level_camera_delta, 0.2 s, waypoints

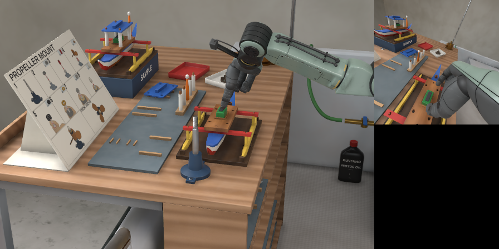R 111 667 1608, -31 95 7, 27 1 96, 37, tips 20 17 149, 20 95 150, 8 53 90, -14 48 79. Base. Camera 804, 0 42 91, 100 1 0

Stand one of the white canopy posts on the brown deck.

R491492555499500499486t500511500i500492500m500500500r500500500 B500500500
